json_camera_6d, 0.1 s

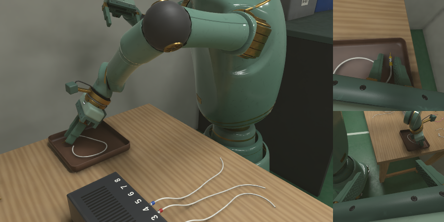R -154 -310 1058, 23 90 -37, -82 -3 -58, 110. L -272 72 819, -60 79 13, -38 -42 82, 22. Camera 464, 0 -89 -46
{"right": {"position": [-0.154, -0.310, 1.058], "rotation": [0.533, -0.428, -0.730, -0.816, -0.030, -0.578], "gripper": 0.110}, "left": {"position": [-0.272, 0.072, 0.819], "rotation": [-0.704, -0.443, -0.556, -0.381, -0.425, 0.821], "gripper": 0.022}}

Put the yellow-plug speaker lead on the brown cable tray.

{"right": {"position": [-0.154, -0.310, 1.058], "rotation": [0.532, -0.428, -0.730, -0.816, -0.031, -0.577], "gripper": 0.110}, "left": {"position": [-0.272, 0.068, 0.816], "rotation": [-0.704, -0.444, -0.555, -0.381, -0.425, 0.821], "gripper": 0.022}}
